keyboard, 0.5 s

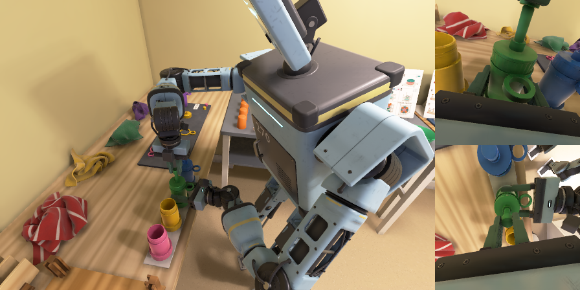R -144 536 544, 1 100 0, 99 -1 -17, 19. L -145 646 545, -93 17 31, 32 1 95, 57. Base. Camera 718, 0 61 79, 100 -1 0

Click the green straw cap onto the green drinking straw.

R> f20 x10 L> x10
